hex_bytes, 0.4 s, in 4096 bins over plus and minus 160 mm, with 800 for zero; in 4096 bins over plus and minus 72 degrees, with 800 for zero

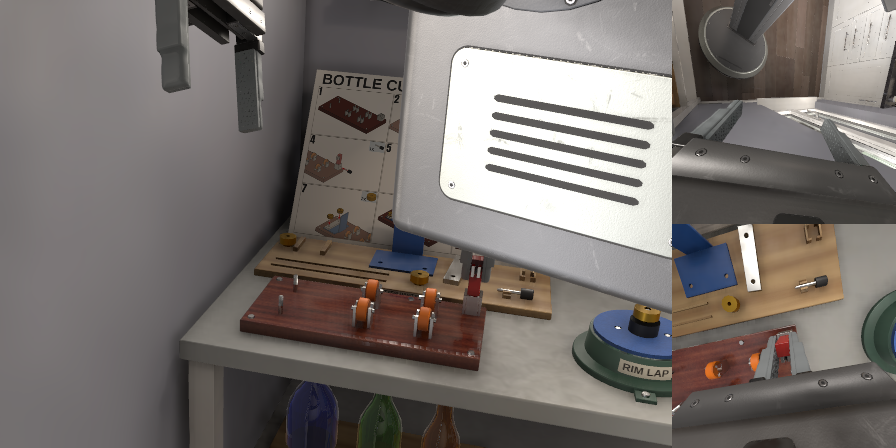R 212 419 964, 7 95 31, 97 0 -23, 15. L -92 136 641, 12 84 -52, -39 -44 -81, 110. Camera 1358, 2 35 94, 100 -5 0

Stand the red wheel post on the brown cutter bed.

7FB7FF7FF800800800BAB800800800800800800000
